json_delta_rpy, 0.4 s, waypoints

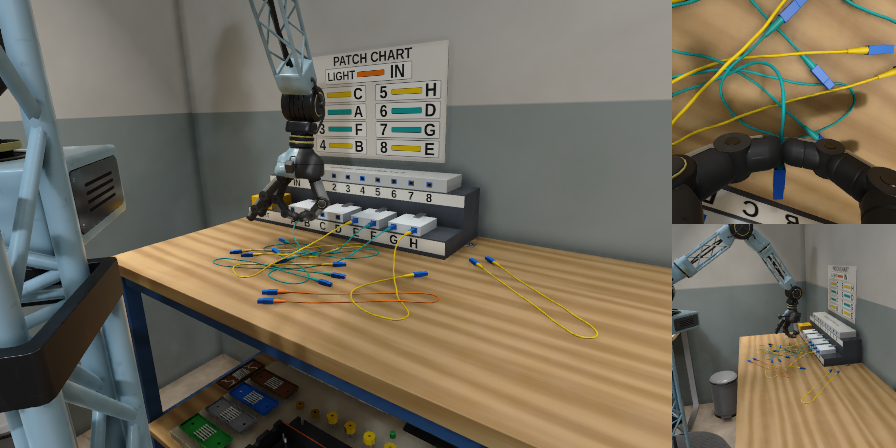R 629 -377 74, -4 11 -99, 43 90 8, 0, tips 0 -13 158, 30 111 167, 0 7 160, -30 111 168. Base. Camera -366 -271 347, 94 -19 -28, -21 -98 -4

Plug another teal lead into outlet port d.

{"arm": {"position": {"x": -3.5, "y": -48.8, "z": -9.9}, "rotation": {"roll": 1.1, "pitch": 1.2, "yaw": -23.8}, "thumb": {"thumb_x": 0.0, "thumb_y": 11.0, "thumb_z": -5.9}, "index": {"index_x": 0.0, "index_y": -4.1, "index_z": 2.7}, "middle": {"middle_x": 0.0, "middle_y": -17.2, "middle_z": -10.9}, "ring": {"ring_x": 0.0, "ring_y": -2.8, "ring_z": 1.6}}}
